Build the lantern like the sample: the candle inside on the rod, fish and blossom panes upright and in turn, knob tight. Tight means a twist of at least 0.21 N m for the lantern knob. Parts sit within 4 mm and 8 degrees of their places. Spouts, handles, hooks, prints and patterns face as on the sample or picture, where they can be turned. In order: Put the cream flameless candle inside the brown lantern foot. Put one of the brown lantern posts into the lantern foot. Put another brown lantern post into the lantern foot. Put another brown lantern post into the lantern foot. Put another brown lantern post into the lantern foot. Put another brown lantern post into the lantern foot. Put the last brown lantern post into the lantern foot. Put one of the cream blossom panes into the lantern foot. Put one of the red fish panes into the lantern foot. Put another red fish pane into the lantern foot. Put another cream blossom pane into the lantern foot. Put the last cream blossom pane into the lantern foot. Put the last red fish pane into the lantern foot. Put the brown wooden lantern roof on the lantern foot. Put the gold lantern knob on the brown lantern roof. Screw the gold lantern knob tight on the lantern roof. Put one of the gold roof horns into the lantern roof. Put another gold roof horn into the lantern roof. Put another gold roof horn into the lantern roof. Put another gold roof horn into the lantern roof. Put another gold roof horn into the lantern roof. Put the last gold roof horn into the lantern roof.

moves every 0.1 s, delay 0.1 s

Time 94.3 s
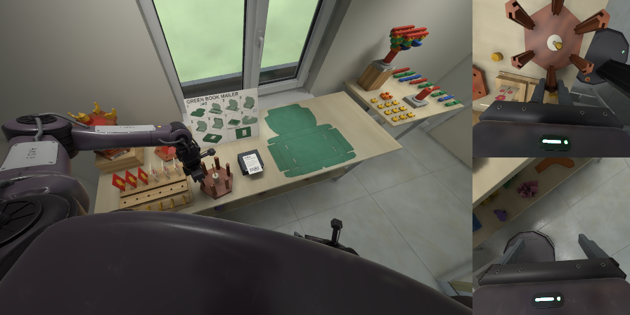C559 R575677263507594533597500478110e551595163 L459676327500600500545500411024e398572303

L500506499
L500506499
L500507499
L500508499
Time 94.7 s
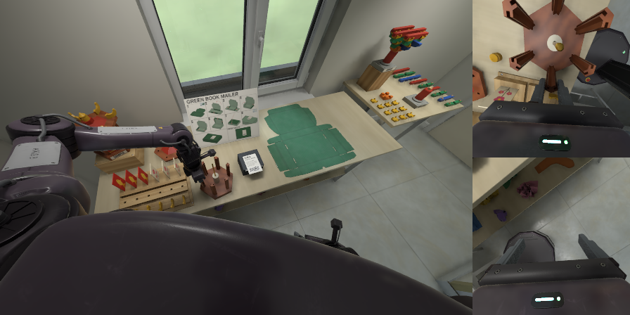C559 R575677264507594533597500478110e551595164 L459678327499600500545500411024e399573304

L500508499
L500508499
L500508499
L500499499
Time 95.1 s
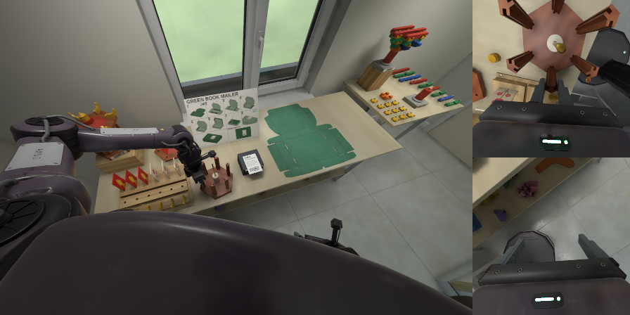C559 R575677264507594533597500478110e551595164 L459680327500600500545500411024e399574304

hold
hold
hold
hold
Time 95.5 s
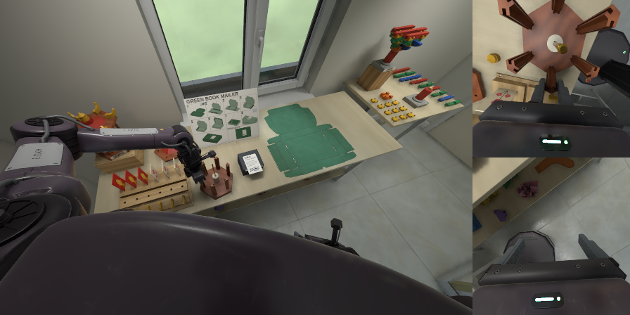C559 R575677263507594533597500478110e551595163 L459680327500600499545499411024e399574303

hold
L500499499
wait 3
L500499499500500500518
hold
